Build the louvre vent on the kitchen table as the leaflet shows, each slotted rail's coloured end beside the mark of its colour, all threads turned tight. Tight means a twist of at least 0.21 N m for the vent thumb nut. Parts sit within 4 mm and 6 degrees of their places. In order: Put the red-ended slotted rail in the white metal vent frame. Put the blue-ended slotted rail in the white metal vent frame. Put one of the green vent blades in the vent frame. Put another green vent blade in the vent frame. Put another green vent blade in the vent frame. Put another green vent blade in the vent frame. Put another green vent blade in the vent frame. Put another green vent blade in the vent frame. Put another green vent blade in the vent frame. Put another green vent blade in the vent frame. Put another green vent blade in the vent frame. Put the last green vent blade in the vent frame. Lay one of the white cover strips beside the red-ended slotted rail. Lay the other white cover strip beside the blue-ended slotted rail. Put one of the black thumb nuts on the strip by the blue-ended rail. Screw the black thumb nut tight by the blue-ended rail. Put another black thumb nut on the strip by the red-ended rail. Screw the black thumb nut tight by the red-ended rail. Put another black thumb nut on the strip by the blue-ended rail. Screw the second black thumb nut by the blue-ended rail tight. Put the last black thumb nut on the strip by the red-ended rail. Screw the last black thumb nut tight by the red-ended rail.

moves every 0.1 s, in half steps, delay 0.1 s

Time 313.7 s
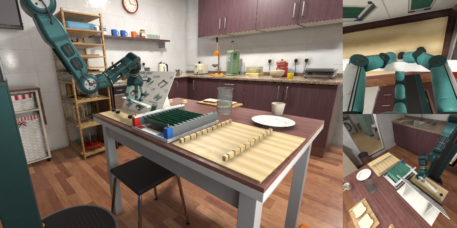C515 R449552526497600499509499400023t500484649i513508649m477514653e404519471

R575496410500508500500
R576496411498512501500
R579496412497514500500
R578496413497518500500
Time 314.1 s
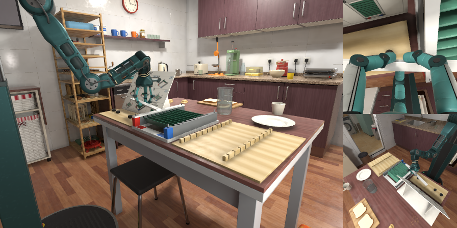C515 R465551507497600499503500400023t500484649i513508649m476514653e411518465

R576496411499522498500
R578496410500526500500i491495495
R578496410500530500500
R580496413499534498500
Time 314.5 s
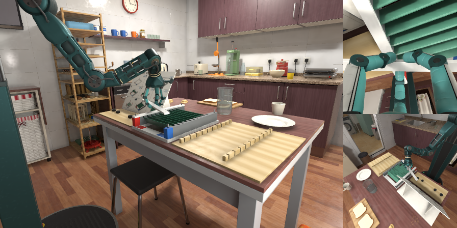C515 R481551489497600500488499401023t500484649i513508649m476514653e420515459

R582498415499538498500
R586498422499548498500
R589498429499556498500
R590500446499564498500
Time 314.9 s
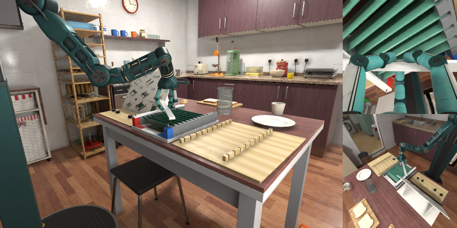C515 R498550472496600500461499408023t500484649i513508649m476514653e429509453

R584500463499568498500
R577502480499572498500
R571502492499572498500
R566502501499568498500
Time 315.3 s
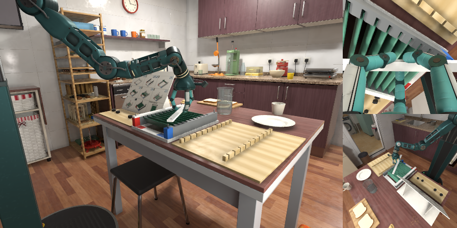C515 R515551463496600502424498435023t500484649i513508649m476514653e438501451

R558504502499562498500
R540516503498544497500
R520526503499522496500
R505520504
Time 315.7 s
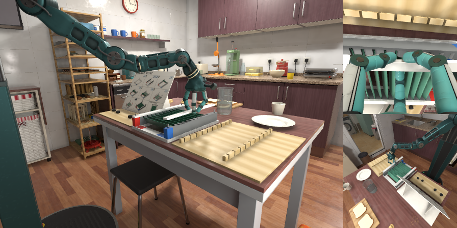C515 R527552463497600502404498472023t500484649i513508649m476514653e445492453

hold
R500500503500500500500
hold
hold
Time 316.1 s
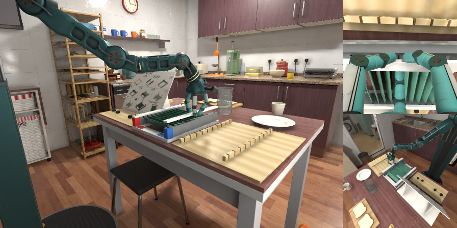C515 R527555463498600503403499475023t500484649i513508649m476514653e446492454

hold
hold
R498500501
R498502501501500502500
R500504500
